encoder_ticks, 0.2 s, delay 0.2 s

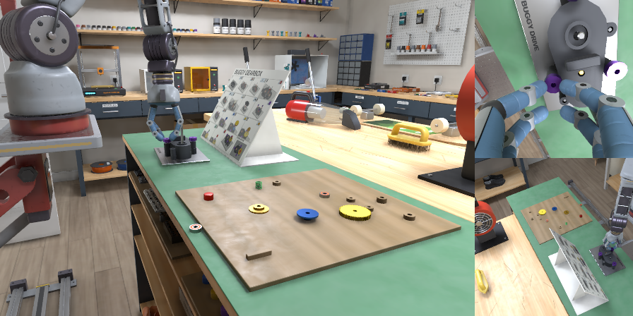R joints -25 28 145 -26 11 65, 508 111 77, -1 -9 -100, 96 -26 2, 14, tips 18 -15 146, 18 15 146, -18 15 147, -18 -15 147. Torso joints 520. Base. Camera 287 -894 289, 40 88 -27, 91 -41 0
1767,2366,3697,1758,2170,2789,14,18,-15,146,18,15,146,-18,15,147,-18,-15,147,520,0,0,2048

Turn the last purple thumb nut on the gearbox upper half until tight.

1768,2369,3696,1765,2170,2806,0,18,-11,146,18,11,146,-18,10,147,-18,-10,147,520,0,0,2048
